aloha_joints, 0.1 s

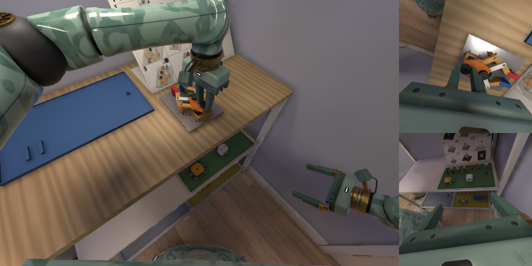R joints -28 57 8 107 134 -40 98, 381 -344 697, 55 65 -52, 77 -64 2, 110. L joints 107 8 -91 79 128 -109 64, 537 -7 896, -1 0 -100, 68 74 0, 23. Torso joints 214. Base. Camera 194 1 1236, 57 1 -82, 2 -100 0
[1.862, 0.138, -1.597, 1.385, 2.242, -1.906, 1.114, 0.21, -0.492, 0.999, 0.132, 1.865, 2.337, -0.690, 1.711, 1.00, 0.214, 0.000, 0.000, 0.000]

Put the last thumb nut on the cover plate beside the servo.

[1.797, 0.136, -1.509, 1.384, 2.215, -2.002, 0.668, 0.00, -0.492, 0.999, 0.132, 1.864, 2.338, -0.691, 1.711, 1.00, 0.214, 0.000, 0.000, 0.000]
